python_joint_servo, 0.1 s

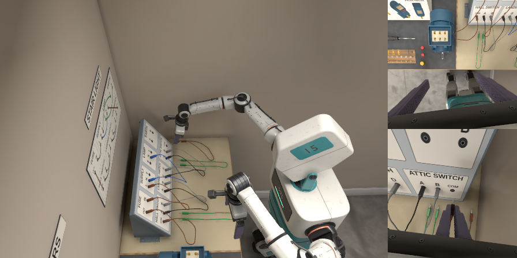R joints 98 72 -108 68 95 -68 6, 515 -585 923, 22 -5 -97, -18 -98 0, 10. L joints 138 23 -100 93 -45 99 -111, 366 75 1229, 0 0 -100, 0 -100 0, 128. Torso joints 388. Base. Camera 580 608 2427, -9 -64 -76, -99 17 -2
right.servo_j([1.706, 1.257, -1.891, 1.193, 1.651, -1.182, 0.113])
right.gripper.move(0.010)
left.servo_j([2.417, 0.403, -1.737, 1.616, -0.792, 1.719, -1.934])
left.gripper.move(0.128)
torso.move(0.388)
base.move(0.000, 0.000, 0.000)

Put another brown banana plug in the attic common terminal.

right.servo_j([1.669, 1.139, -1.875, 1.013, 1.722, -1.234, 0.003])
right.gripper.move(0.000)
left.servo_j([2.417, 0.403, -1.736, 1.616, -0.791, 1.720, -1.933])
